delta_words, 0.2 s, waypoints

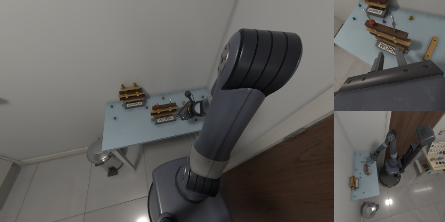R 57 576 434, -57 70 43, 60 0 80, 34. Base. Head -14 53. Camera 719, 0 79 61, 100 0 0

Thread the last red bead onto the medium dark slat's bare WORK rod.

R right 94 down 45 away 8 tipaway 0 B500500500
